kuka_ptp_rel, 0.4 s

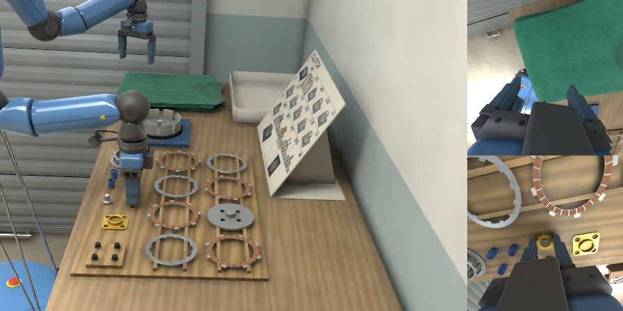R joints 23 -9 109 0 -101 -2, 356 -331 34, 0 0 -100, -36 -93 0, 35. L joints 16 24 86 0 -111 30, 553 352 137, 0 0 -100, 72 -70 0, 94. Torso joints 735. Base. Camera 43 -1519 777, 38 80 -46, 91 -40 7

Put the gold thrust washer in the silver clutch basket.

R: PTP_REL {A1 -11.30, A2 2.21, A3 3.32, A4 0.03, A5 -5.55, A6 11.31}
R: GRIP(1.1)
L: PTP_REL {A1 0.00, A2 0.06, A3 -0.14, A4 0.00, A5 0.05, A6 0.00}
